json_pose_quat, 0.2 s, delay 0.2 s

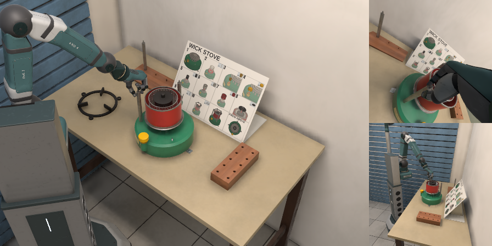R 221 -391 236, 1 -3 -100, 35 -94 4, 6, tips 16 32 125, 15 62 125, 7 44 70. Base. Camera -1178 -327 1427, 70 -13 -70, -18 -98 0
{"arm": {"position": [0.221, -0.391, 0.236], "rotation": [0.018, 0.984, 0.179, 0.001], "gripper": 0.006, "thumb": [0.016, 0.032, 0.125], "index": [0.015, 0.062, 0.125], "middle": [0.007, 0.044, 0.070]}, "base": [0.000, 0.000, 0.000]}

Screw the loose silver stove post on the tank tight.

{"arm": {"rotation": [0.018, 0.984, 0.179, 0.002], "gripper": 0.002, "thumb": [0.002, 0.036, 0.124], "index": [0.028, 0.059, 0.124]}}
